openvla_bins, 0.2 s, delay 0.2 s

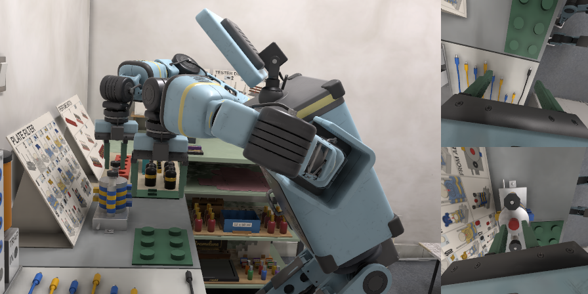R -292 48 1236, -8 97 21, 95 1 32, 31. L -135 95 966, -9 98 20, 99 6 15, 88. Base. Camera 484, 9 -98 -20

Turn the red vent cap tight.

145 109 152 128 128 128 71 128 128 128 128 128 128 205 128 128 128
